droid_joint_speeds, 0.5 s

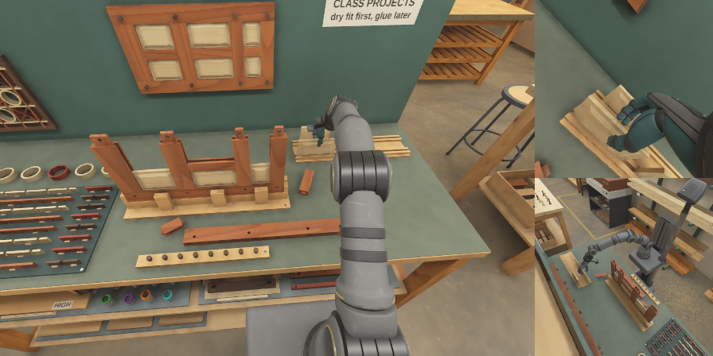R joints 4 49 -12 60 23 37 -23, 678 -85 940, -1 0 -100, 100 -1 -1, 28, tips 13 18 105, 20 60 105, 6 59 106. Torso joints 523. Base. Head -5 48. Camera 19 152 1493, 67 -6 -74, -9 -100 0

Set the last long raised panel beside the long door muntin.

[0.01, 0.01, 0.02, 0.03, 0.01, -0.06, -0.02, 0.67, 0.000, 0.005, 0.000, 0.000, -0.003, 0.000, 0.000, -0.002, 0.000, 0.000, 0.000, 0.000, 0.000, 0.00, 0.00]
